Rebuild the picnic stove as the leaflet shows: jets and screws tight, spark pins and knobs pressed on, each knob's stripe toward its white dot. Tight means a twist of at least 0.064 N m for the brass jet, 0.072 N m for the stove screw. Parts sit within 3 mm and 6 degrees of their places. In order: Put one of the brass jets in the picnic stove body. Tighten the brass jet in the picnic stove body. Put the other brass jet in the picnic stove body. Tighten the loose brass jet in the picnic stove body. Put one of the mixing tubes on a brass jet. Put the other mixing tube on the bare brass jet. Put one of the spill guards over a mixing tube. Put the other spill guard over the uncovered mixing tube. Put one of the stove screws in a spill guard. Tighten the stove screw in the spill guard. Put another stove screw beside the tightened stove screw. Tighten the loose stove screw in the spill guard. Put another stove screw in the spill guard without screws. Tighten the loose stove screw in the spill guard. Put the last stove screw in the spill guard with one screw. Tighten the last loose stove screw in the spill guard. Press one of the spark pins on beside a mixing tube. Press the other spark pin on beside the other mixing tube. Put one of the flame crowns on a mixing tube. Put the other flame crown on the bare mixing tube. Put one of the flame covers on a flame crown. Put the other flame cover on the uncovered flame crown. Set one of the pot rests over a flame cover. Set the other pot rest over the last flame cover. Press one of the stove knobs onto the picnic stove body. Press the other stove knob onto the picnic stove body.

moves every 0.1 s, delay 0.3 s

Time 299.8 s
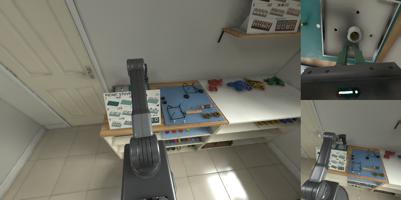C547 R489682463500600500446500584017e485579381 E494546

R501499499500441500500
R500500499500441500500
R500499499500442500500
R500499499500442500500
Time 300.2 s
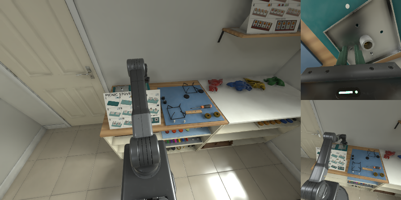C547 R489682463500600500401500514017e485579381 E494546

R500499499501442500500
R500499499501442500500
R500499499500441499500
R500499499500441499500
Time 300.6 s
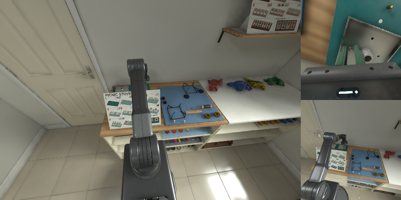C547 R489682463500600500425499434017e486579381 E494546

R500500499500442500500
R500499499500442500500
R500499499500442500500
R500499499501442500500
